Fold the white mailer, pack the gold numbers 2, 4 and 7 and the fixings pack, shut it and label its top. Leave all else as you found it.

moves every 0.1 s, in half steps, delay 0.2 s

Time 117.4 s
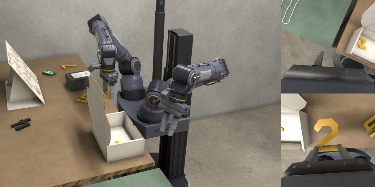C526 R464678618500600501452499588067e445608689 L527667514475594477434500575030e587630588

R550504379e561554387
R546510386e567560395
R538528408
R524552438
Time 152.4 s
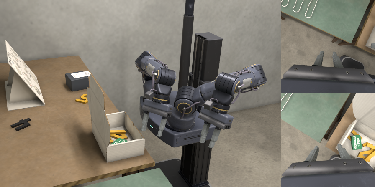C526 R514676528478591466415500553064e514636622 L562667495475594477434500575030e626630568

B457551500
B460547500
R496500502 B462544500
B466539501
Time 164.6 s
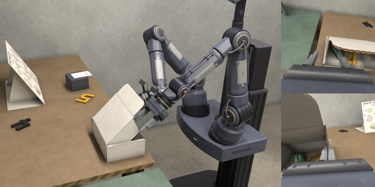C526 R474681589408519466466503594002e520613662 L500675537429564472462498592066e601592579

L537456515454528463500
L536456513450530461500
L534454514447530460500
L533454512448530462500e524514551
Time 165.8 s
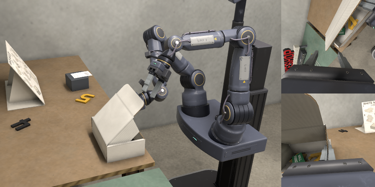C526 R474681589408519466466502594002e520613662 L508641551457579456553561559066e612594595

L428496553513532482500
L429520555518528491500e426520496
L430532557521526496500
L435538557520524499500
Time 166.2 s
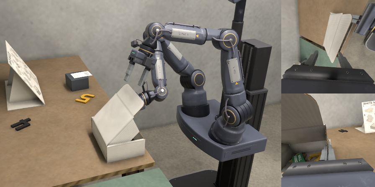C526 R473681589408519466465502594002e520613662 L492636561464589472577545545066e592595589

L444538552520520499500
L470538543513514500500
L499538528509508500500
L517540520
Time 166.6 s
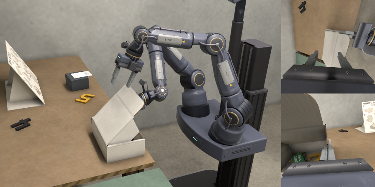C526 R473681589408519466465502594002e520613662 L479644572463592491584538538066e579600587

L523544513
L519548510
L513552507e511498512
L501556502
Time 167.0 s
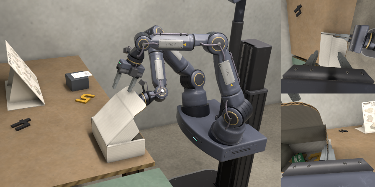C526 R473681589408518466465502594002e520613661 L482652576463593494585537537066e581599587

L495556498500500500500
L487554493502500499500
L484546490503500496500
L486530491
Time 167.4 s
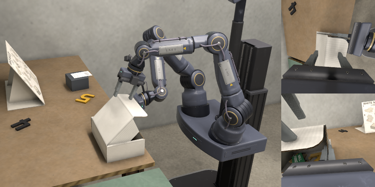C526 R473681589408519466466503594002e520614661 L482662576464593494586536537067e582599589

L495514496
L505494502
L512484505
L511486503
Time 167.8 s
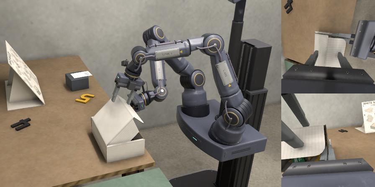C526 R473681589408519466466502594002e520613661 L481666576466594496587534537066e578600588

hold
hold
hold
R503500501500500500511
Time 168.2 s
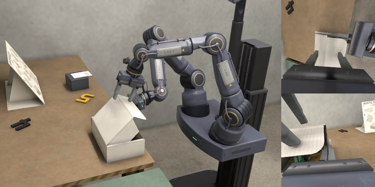C526 R473681589408519466466503594002e520613662 L482664576465594495587534537066e580599588

hold
hold
hold
hold
R503502501
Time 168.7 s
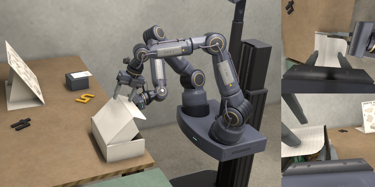C526 R473681589408519466466503594013e520613662 L482664576465594495587534537066e580599588

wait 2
R517498507
R541492519
R552488531
R541490544
R514494558501502497500
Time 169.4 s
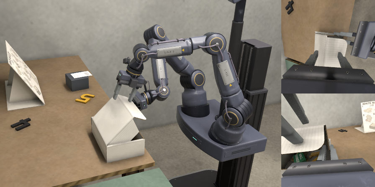C526 R476681590408519466466503594013e522612662 L482664576465594495587534537066e580599588

R485498571502504495500
R457504565503512485500 L500502500
R436508549507526469500
R425506530508536455500
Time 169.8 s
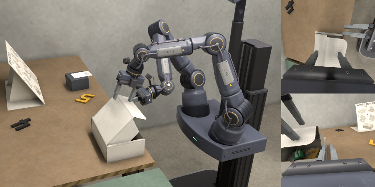C526 R481679602408521467467503594013e527607671 L482664576465594495587534537066e580599588

R419506522508540446500
R423508509507532444500
R428512497501520445500
R433518479491502448500e453534504
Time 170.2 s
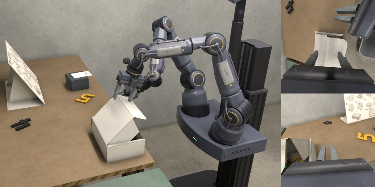C526 R465680610413548490490504599013e532605676 L482663576465594495586534537066e580599588

R434522456476478454500e441548522
R436524439466464457500e431564532
R435520432461458460500e416590533
R439518435462458461500e408614523
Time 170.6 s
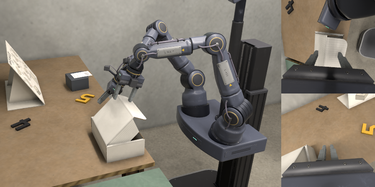C526 R451683605436576488495511599013e523611677 L482663576465594495586534537066e580599588

R438516438460460462500e407634503
R451518436464464465500
R474522432473472474500
R501524428483482484500
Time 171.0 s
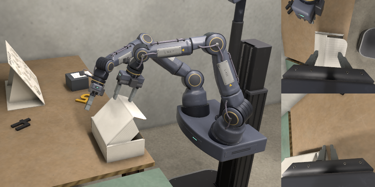C526 R437687592469582452476542587013e505633680 L482663576465594495586534537066e580600588

R520528422
R533526429498498501500
R537524442
R535518464
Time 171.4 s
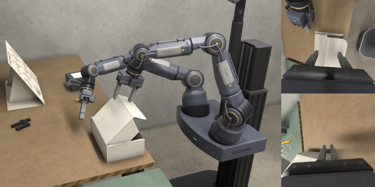C526 R435691579488577438471557577013e497648670 L482664576465594495587534537066e580600588

R534510482
R529504494
hold
hold
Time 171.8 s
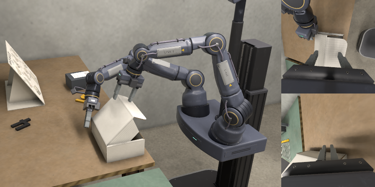C526 R442696568488577437470557576013e497647667 L482664576465594495587534537066e580600588

hold
L495518496503502492500
L489532492506502481500
L484538490511502474500
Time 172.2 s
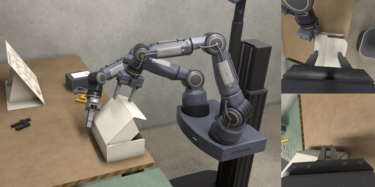C526 R444695568487577437470557576013e497646668 L482664576466594495587534537067e580600588

L484536490512502471500
L486536490512504471500
L488538490509504475500
L495538494503502494500e473520500
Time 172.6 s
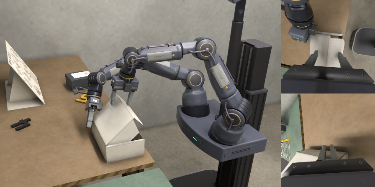C526 R444695568487577437470557576013e497646668 L480670575482598502591516538067e567606585

L503540496495498512500
L510538502491498525500
L512540501489498531500
L514536502489496531500
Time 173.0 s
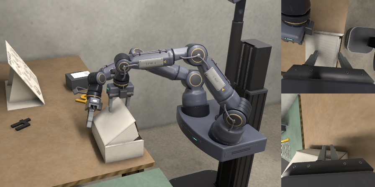C526 R444696568488577438470557576013e497646668 L478676574489599505593508537068e561610584

L514532502489496526500
L512520501492498515500
hold
hold
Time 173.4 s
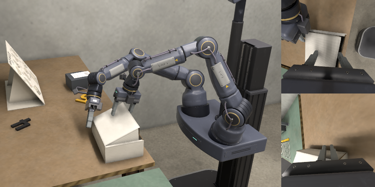C526 R444695568488577437470557576013e497646668 L481683574469595497588530537068e572603589

hold
L502502499502500499512
hold
hold
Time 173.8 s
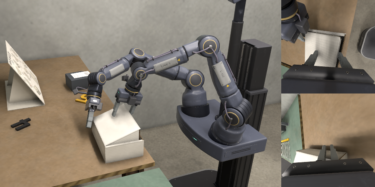C526 R444696568488577438470557576013e497646668 L481684574466594495587533536068e574603589

L502502499500498500500
hold
hold
L503494501
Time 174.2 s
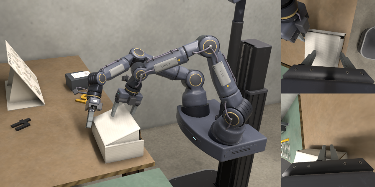C526 R444696568488577437470557576013e497646668 L481684574467594496587533537080e574603589

L505482502
L512474505
L519474510
L529480516501500497500
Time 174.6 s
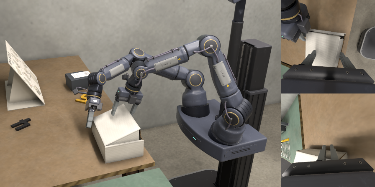C526 R444696568488577437470557576013e497646668 L482682574467594496587533537080e574602589

L536486522
L536500522501500497500
L532522517e517496511
L524540512e506500512
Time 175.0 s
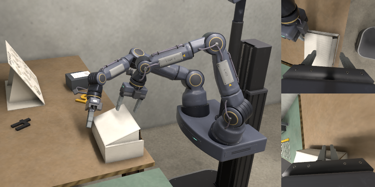C526 R444696568488577437470557576013e497646668 L487678578467594496587532537080e580600589

L518548509e498502510
L514546506e492504506
L509544504e489506506
L506536503e488506504
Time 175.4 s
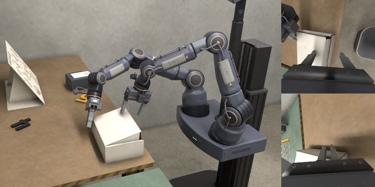C526 R444696568488577437470557576013e497646668 L492685580468595496587531537080e582599591

L505532502e488506502
L504524500e491504500
Le494504501
hold
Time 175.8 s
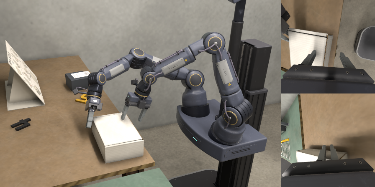C526 R444696568488577437470557576013e497646668 L492692581468595496587531537080e580600592

hold
hold
R493490504 L506482499
R483480511 L512462498
R478470527e498502510 L522448486
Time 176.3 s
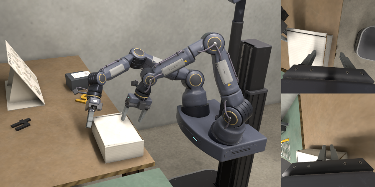C526 R444696568487577437470557576013e497646668 L493693581468595496587531537080e580600592

R478462545 L532446470
R480454565 L539448455
R481450575 L546450445
R483454572 L542456446
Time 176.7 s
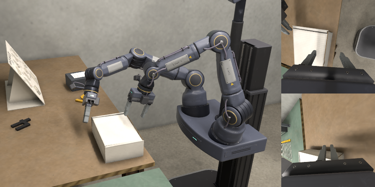C526 R440690573488577437470557576013e497646670 L497684578468595496587531537080e587597589

R488462558 L535464455e541490470
R493474538 L525478471e527494483
R495484525 L518486484e517496489
R498492513 L509492491e508498494
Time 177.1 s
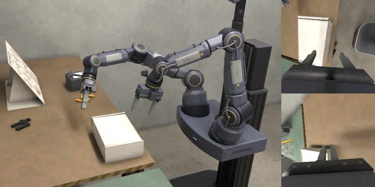C526 R436680587487577437470557576013e500642678 L505674567468595496587531537080e597593581

hold
hold
hold
R514500549493508499522 L491502491504502498460
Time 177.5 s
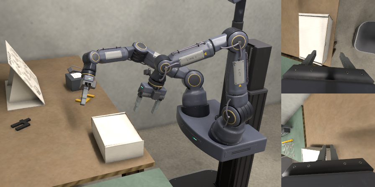C526 R435678591488577437470557576013e500641679 L507672564468595496588531537080e599593579

R526498597485514497500e538486620 L482502482510504497460
R531498628482520496500e555488645 L477502478512504496460
R534498622482518496500e566490630 L475502477512502498500
R535498624482518496500e574490619 L474502475512502498500
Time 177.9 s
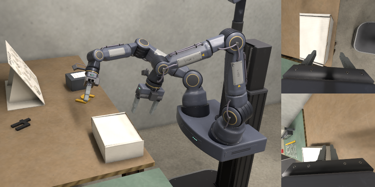C526 R437678600485574434475561575013e504639691 L505672563469595500588529537080e596593578

R534498622480518497500 L476502476510502497460
R534498625480518497500 L474502475510502497460
R531498624482518496500 L475502477512504498460
R531496619482518496500e585518580 L475504474512504498500
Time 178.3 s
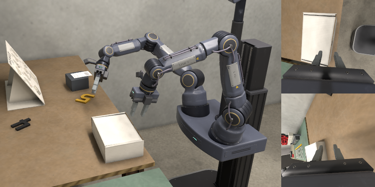C526 R445677629476564427488573568035e518638716 L498673557472596509590523538040e588595574

R533496623482518496500 L475502474512502496500
R532498626482518496500 L475502477510502497500
R531498624482518496500 L475502477510502497500
R527500621480518497500 L476502476512502498500
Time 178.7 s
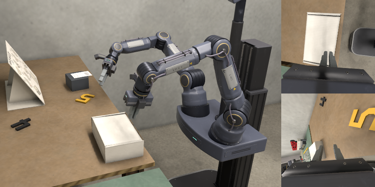C526 R451676655467555423498581559035e537640734 L493673552475595518591517538000e580599570

R519502619480518497500e571542542 L476502476512502498500
R506506619482518496500e553548533 L476502476510504497500
R491510613483516498500 L475502479510504497500
R477516611483518498500 L476502476510502497500
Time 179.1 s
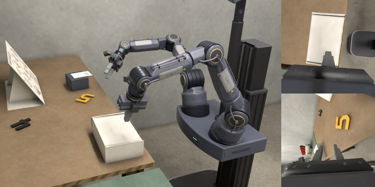C526 R455676680458545421508588547035e554646744 L487673547477594526592512537000e572603565

R471518608482518496500 L477502478510502497500
R468518607482518496500 L479502477510502497500
R468518607483518498500 L477502478511502499500
R467520610483518498500e484548504 L477502478511502499500
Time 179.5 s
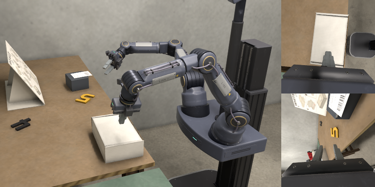C526 R450679703449537422515593534035e558656748 L482673543480593532593507536000e564609560

R467518605483518498500e471548501 L478502480510502497500
R468518598485518497500e471542497 L480502479510502497500
R474514579487514498500 L484500482508502498500
R479512550490510498500 L488500486506502499500
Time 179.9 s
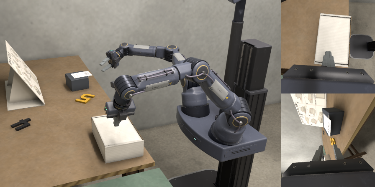C526 R443683726440528425521596519035e554665749 L477673538483590539594503535000e557617553

R482508525493506499500 L491502491504502500500
R488506502 L496502493504500500500
R492504493 L498500496
hold
